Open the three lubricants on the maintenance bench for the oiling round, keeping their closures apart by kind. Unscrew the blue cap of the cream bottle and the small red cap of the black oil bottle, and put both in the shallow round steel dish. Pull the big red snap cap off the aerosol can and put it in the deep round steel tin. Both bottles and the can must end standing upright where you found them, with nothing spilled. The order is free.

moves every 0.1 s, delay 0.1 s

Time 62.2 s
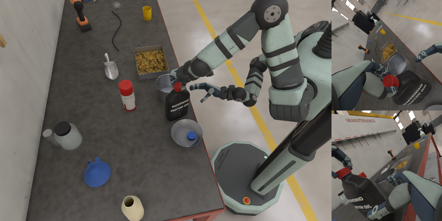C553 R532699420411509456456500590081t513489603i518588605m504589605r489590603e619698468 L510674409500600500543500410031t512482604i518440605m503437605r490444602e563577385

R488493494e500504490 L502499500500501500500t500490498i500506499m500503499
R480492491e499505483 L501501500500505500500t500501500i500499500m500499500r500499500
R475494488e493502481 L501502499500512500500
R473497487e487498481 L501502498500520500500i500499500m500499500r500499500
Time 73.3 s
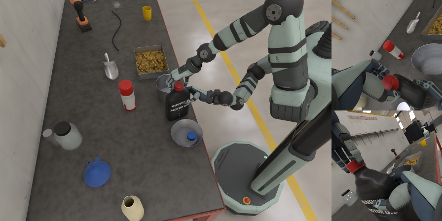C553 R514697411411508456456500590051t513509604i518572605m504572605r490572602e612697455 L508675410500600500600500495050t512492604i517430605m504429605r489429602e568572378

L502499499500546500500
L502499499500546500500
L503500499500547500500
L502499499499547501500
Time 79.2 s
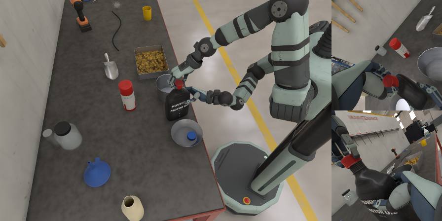C553 R514697411411508456455500590051t513509604i517572605m504572605r490572602e612697455 L508668409499600500598501520032t512482604i517439605m503437605r489443602e576570382

L507490481500527499500t499488497i500506499m501503499
L508509474500529499500
L509524469500529499500t500486497i500507499m501504499e473500450
L509531467500529500500t501484497i500508499m500505499
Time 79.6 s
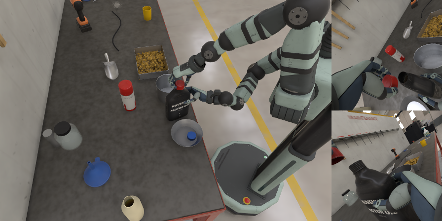C553 R514697411411508456456500590051t513509604i517572605m504572605r490572602e612697455 L510667400500600500598500482033t511483604i518439605m504436605r489443602e572567363

L509533466500530500500t501483496i500509498
L509534466500530500500
L508537470500530500500t502483496
L508540475500530501500e467537450
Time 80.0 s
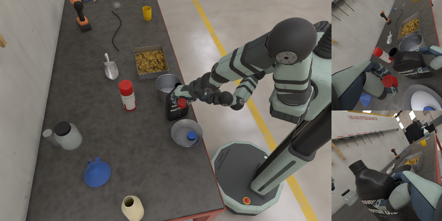C553 R514697411411508456456500590051t513509604i517572605m504572605r490572602e612697455 L513679388500600501585500447032t511482604i518439605m504436606r489443602e560573342

L506544482499530501500e466535476
L504546487499529501500e464535491
Rt502539488r499495500 L502547493499528501500e464540494
L501545497500525501500
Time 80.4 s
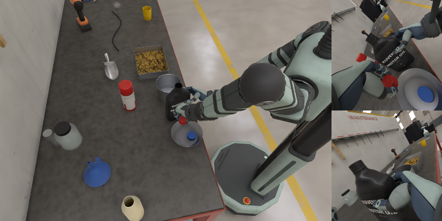C553 R514697411411508456456500590051t513509604i517572605m504572605r490572602e612697455 L515698379500600500556500417032t512482604i518439605m504436606r489443602e545587329

L501537499500520500500
L501524500500513500500
L501512501500507501500
Lt502486497i499508499
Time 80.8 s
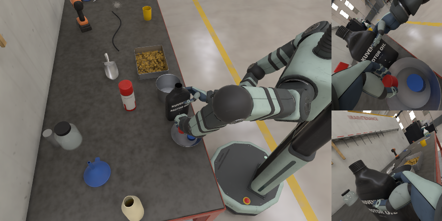C553 R514697411411508456456500590051t513509604i517572605m504572605r490572603e612697455 L515713378500600500530500404032t512482604i518439605m504436606r489443602e535602328

Lt502488498i499506499m500504499
hold
L501499500
Lt500488497
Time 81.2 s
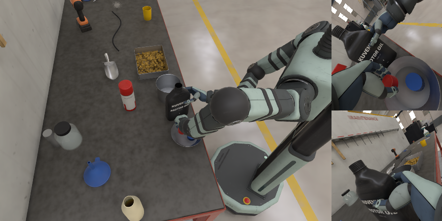C553 R514697411411508456456500590051t513509605i517572605m504572605r490572603e612697455 L515714378500600500528501404032t513482605i518439606m504436606r489443602e534603328

hold
L500499500
hold
hold
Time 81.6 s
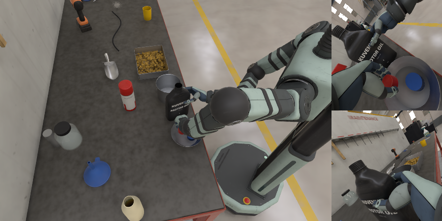C553 R514697411411508456456500590051t513509605i517572605m504572605r490572603e612697455 L515714378500600500528500404032t513482604i518439606m504436606r489443602e534603328

hold
L502506503
L502514505
L501519503
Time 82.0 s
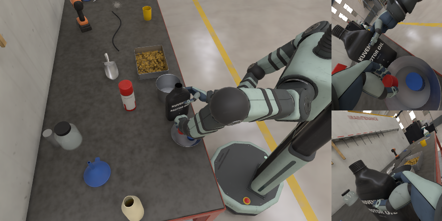C553 R514697411411508456456500590051t513509605i517572605m504572605r490572603e612697455 L515715378500600500528500404032t513482604i518439606m504436606r489443602e534604328

L501520501
L501517500
L501513500
L501506501
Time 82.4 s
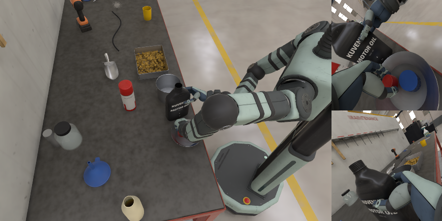C553 R514697411411508456456500590051t513509605i517572605m504572605r490572603e612697455 L515724379500600500528500404032t513482604i518439606m504436606r489443602e530611329

hold
Lt500487497i499507498
Lt500485497i499508498
Lt500488498i500507499r500501500
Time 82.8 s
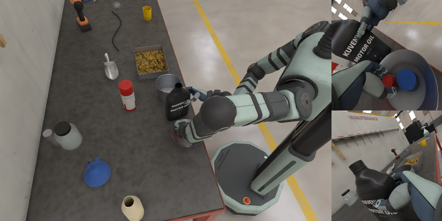C553 R514697411411508456456500590051t513509605i517572605m504572605r490572603e612697455 L515725379499600500528500404032t513482604i518439605m504436605r489443602e529613329

Lt500496500i500502500m500501500
Lt500501500i501500500m500499500r500499500
Li500499500
Lt500501500i500499500m500499500r500498500
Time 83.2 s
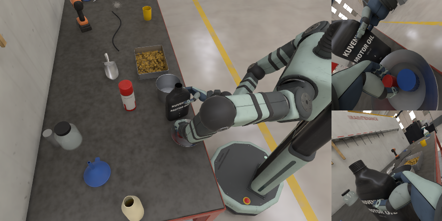C553 R514697411411508456456500590051t513509605i517572605m504572605r490572603e612697455 L515725379499600500528500404035t513484604i518438606m503436606r489443602e529613329

Li500498500m500499500
Lt500503500i500496500m500497500r500497500
Rt501539488i500477497m499486497r501494499 Lt500507500i500492500m500493500r500492500
Lt500510500i500490500m500491500r500485500
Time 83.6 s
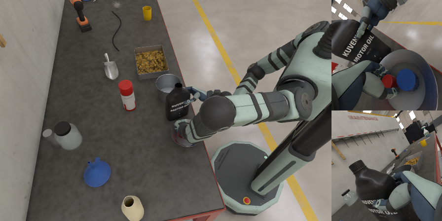C553 R514697411411508456456500590051t513509605i517572605m504572605r490572603e612697455 L515725379500600500528500404037t513485604i518436606m503434606r489441602e529613329

hold
Lm500497500r501488499
Lr501493499
L501498500r501495499
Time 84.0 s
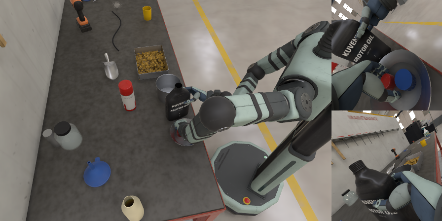C553 R514697411411508456456500590051t513509604i518572605m503572605r490572602e612697455 L515725379500600500528500404056t512494605i518426606m503426606r490426602e529613329

L501491500r500497500
L501482500r500499500
L501469501r499502501
L501459503500499500500r499503500
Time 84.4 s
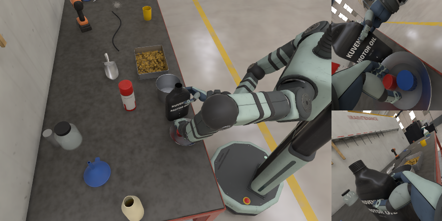C553 R514697411411508456456500590051t513509604i518572605m503572605r490572602e612697455 L515720379500600501528501404056t512495604i518426606m503426606r490422602e532606329

L501451505499498500500r500503500
L500448507499497500500r500502500
L500447508500496500500e532461502
L500447509500496500500e535463504
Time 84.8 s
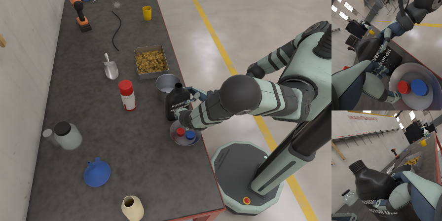C553 R514697411411508456456500590051t513509604i518572605m503572605r490572602e612697455 L515703381499600500530500405056t513495604i518426606m503426606r490425602e540593330

L499448510500496500500e535462519
L498448513500496500500e535462535
L497450520500496500500e534466545
L496455526500496500500e530475548
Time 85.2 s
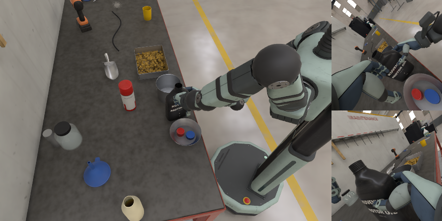C553 R514697411411508456456500590051t513509604i518572605m503572605r490572602e612697455 L514678386499600500537501407056t513495604i518426606m503426606r489426602e560573343

L495470535500496499500e517487542
L493484542500496499500e503497534
L492498540500497500500
L494507532500497500500
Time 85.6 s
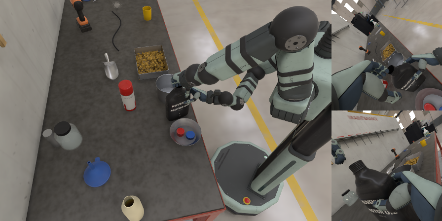C553 R514697411411508456456500590051t513509604i518572605m503572605r490572602e612697455 L511667399500600500541500409056t513495604i518426606m503426606r489426602e564569355

L497513520
L499514510
L500515503
L501514500
